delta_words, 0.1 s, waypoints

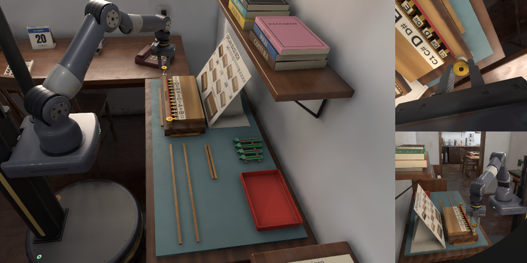R -142 708 1236, 1 100 -1, -99 1 13, 28. Base. Camera 830, 3 68 73, 100 -4 0

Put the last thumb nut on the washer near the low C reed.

R left 1 down 1 away 3 cw 1 close 28 B500501500
